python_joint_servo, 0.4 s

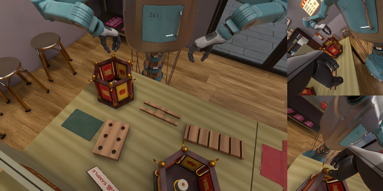R joints 48 71 -41 129 117 -91 -73, 269 -254 1025, 0 -1 -100, -61 79 0, 14, tips 15 33 124, 24 61 126, 6 61 125. L joints 81 58 -75 125 102 -63 -30, 360 141 1033, 0 0 -100, 2 100 0, 30, tips 15 -25 125, 24 -69 125, 7 -69 125. Torso joints 344. Base. Camera 907 -156 1500, -60 6 -80, 7 100 3
right.servo_j([0.832, 1.243, -0.711, 2.248, 2.034, -1.592, -1.274])
right.gripper.move(0.014)
right.move_thumb(0.015, 0.033, 0.124)
right.move_index(0.024, 0.061, 0.126)
right.move_middle(0.006, 0.061, 0.125)
left.servo_j([1.407, 1.021, -1.315, 2.174, 1.777, -1.099, -0.519])
left.gripper.move(0.030)
left.move_thumb(0.015, -0.025, 0.125)
left.move_index(0.024, -0.069, 0.125)
left.move_middle(0.007, -0.069, 0.125)
torso.move(0.344)
base.move(0.000, 0.000, 0.000)

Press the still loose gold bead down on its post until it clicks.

right.servo_j([0.832, 1.240, -0.712, 2.250, 2.032, -1.594, -1.275])
right.gripper.move(0.005)
right.move_thumb(0.015, 0.037, 0.124)
right.move_index(0.024, 0.055, 0.126)
right.move_middle(0.006, 0.057, 0.125)
left.move_index(0.024, -0.070, 0.125)
left.move_middle(0.007, -0.070, 0.125)
